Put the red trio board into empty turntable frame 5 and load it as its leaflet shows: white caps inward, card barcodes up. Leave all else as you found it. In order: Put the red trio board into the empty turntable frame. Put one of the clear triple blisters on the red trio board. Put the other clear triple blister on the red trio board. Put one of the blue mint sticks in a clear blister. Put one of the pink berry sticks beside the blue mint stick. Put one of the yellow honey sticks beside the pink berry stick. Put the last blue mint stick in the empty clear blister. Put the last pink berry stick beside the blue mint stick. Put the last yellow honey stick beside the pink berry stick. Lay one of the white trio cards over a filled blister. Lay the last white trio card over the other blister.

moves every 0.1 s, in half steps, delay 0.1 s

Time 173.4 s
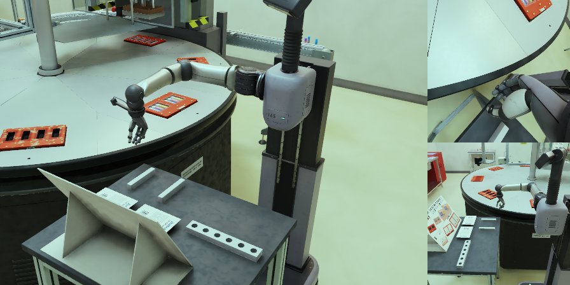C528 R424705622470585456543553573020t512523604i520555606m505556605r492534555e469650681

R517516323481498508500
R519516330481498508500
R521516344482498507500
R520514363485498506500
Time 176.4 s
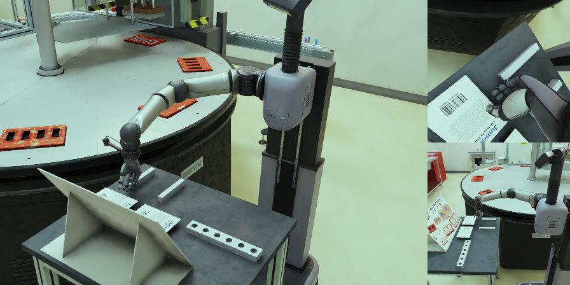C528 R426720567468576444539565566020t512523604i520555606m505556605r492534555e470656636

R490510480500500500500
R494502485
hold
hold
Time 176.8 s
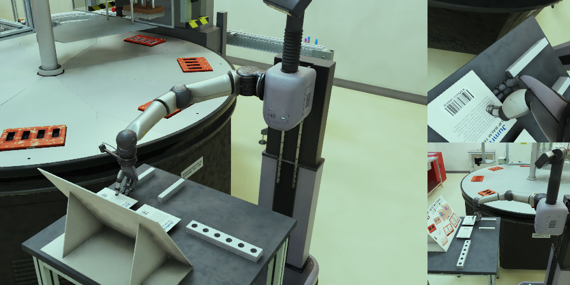C528 R424722564468577444539564566020t512523604i520555606m505556605r492534555e472658631

hold
hold
Rt500504500i500495500m500496500
Rt500505500i500494500m500495500
Ri500494500m500495500
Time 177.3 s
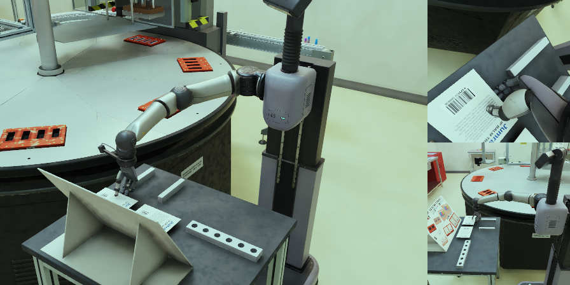C528 R424723564468577444539564566016t512525604i520553606m505554605r492534555e472658630

Rt500504500i500494500m500495500
Rt500504500i500494500m500495500
Rt500504500i500493499m500495500
Ri500495499m500495500
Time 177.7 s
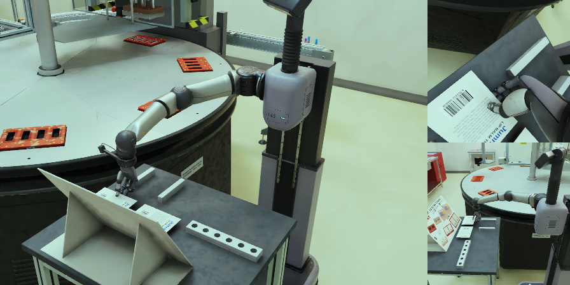C528 R424722564468577444539564566005t512529605i520547606m505547605r492534555e472658630

Rt500501500i499497499
R503498500t501506498i499496499m500499499
Rt501508497m500499498r500500498
Rt501509497i499495498m500498498
Rt501508498i498494498r500500497
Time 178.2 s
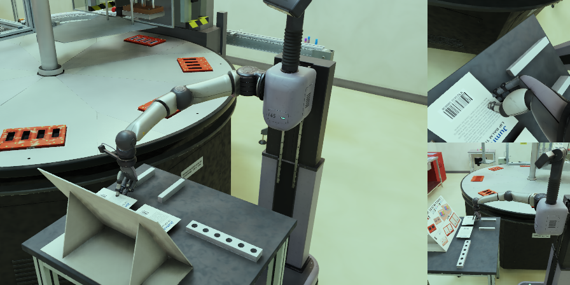C528 R424722564468576444539564566002t513530604i521545606m505545605r492534554e472658630

hold
Rr500500498
hold
Rr500501498
hold
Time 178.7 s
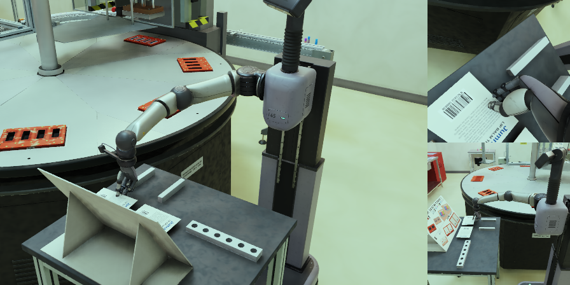C528 R424722564468576444539564566002t512530605i520545606m505545605r492534550e472658630

R502496501
R502490501495500504500
R503480502487500508500m500498500r500501499
R504466505476500515500
R504454511470498520500
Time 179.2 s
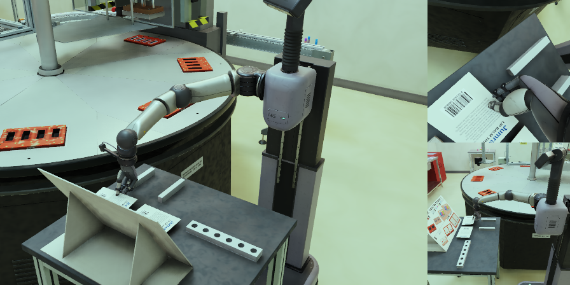C528 R424720564465572440537569562000t512531604i520544606m505544605r492535549e470656635

R511436518463498523500
R517424530460502523500
R520422557463514523500m500498499
R517428588470530520500i500497499
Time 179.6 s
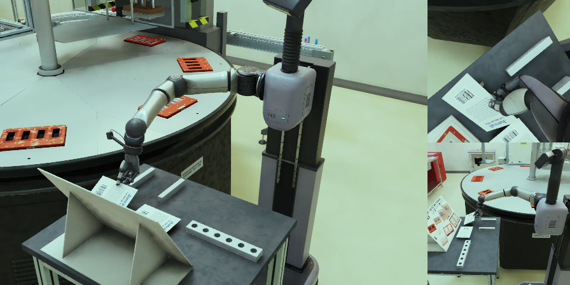C528 R425709568456554428528584547000t513532604i519542605m505544605r492536549e466652654

R510446610481544516500
R505464621488554509500
R500478624496560505500
R496482626499564502500
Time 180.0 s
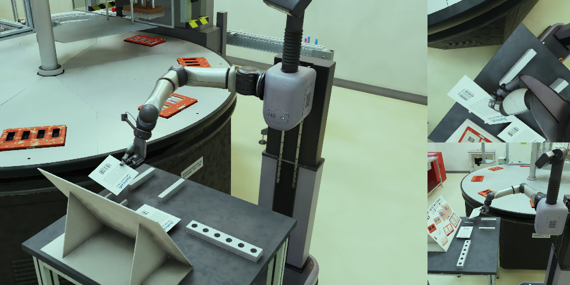C528 R425702586435545439532589531000t513532604i520541605m506544605r492536549e467650673

R494484628499566502500
R494484628499566502500
R493484627500564503500
R493486627500564503500
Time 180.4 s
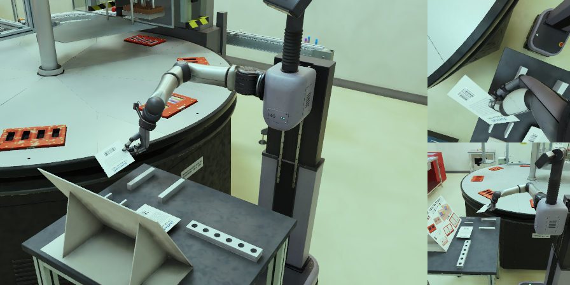C528 R423700607417544465540590518000t513532604i520541605m506544605r492536549e471650685

R493486627502564501500
R494486625502566501500
R498486623500566503500
R501488623500566503500
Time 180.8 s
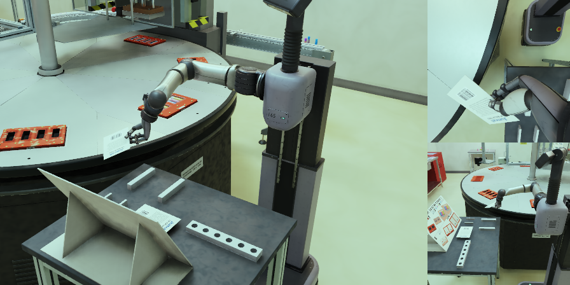C528 R421698628410543495543590503000t513532604i520541605m506544605r492536549e475651695

R502490621500564503500t500506498i499499500e531500548
R505490621502564501500e531498545
R508492620502564501500e532498541
R509492622502566501500e531500538
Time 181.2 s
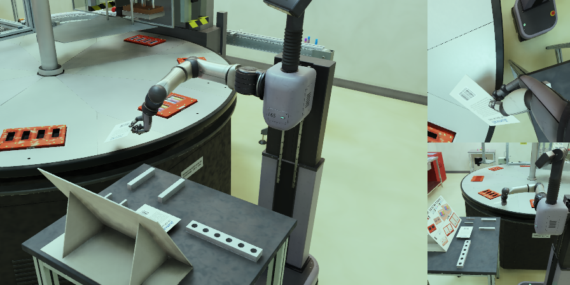C528 R422696648413542526541591489000t512533604i520542606m506544605r492536549e480651702

R510492620502566501500t501506498i500497499m499497499e535500541
R510494620502566501500
R513494620502564501500
R514496618502564501500
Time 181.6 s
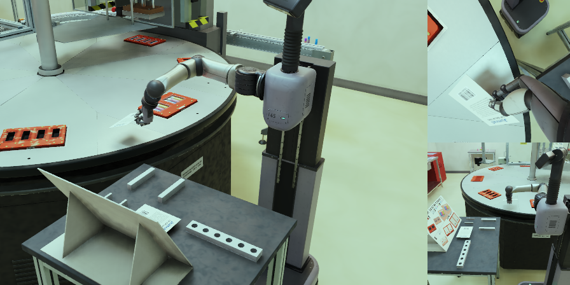C528 R423696668428542555534591476000t512532604i520542605m505543605r492536549e486651708

R516496619503564502500
R517496618503564502500
R519498619503564502500
R522498618502564501500
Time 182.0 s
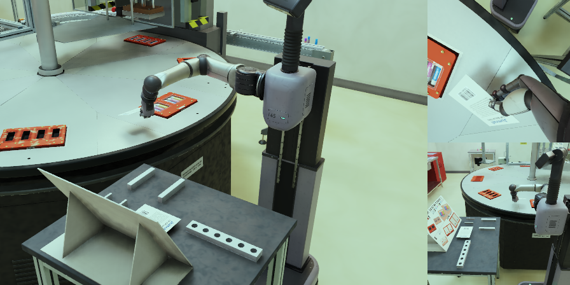C528 R426695688451540577523591467000t512532604i521542605m505543605r492536549e491652713

R522498618502566501500e530500523
R523498620503566500500e526496519
R523498620503564500500e521494516
R525500621503564500500
